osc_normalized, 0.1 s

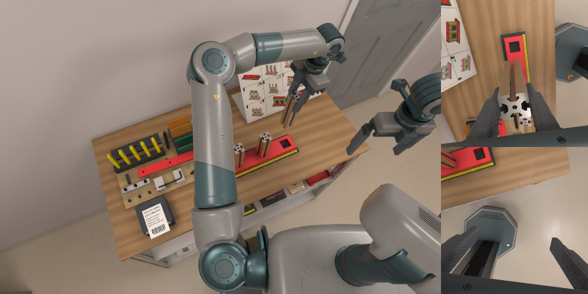R 380 -205 378, 0 0 -100, 0 -100 0, 128. L 587 -1 333, -6 14 -99, -91 -41 0, 40. Base. Camera 24 229 1084, 46 3 -89, 1 -100 -3

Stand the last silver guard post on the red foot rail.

[0.000, 0.000, 0.000, 0.000, 0.000, 0.000, -1.00, 0.000, -0.029, -0.136, 0.000, 0.000, 0.000, 0.54, 0.000, 0.000, 0.000]
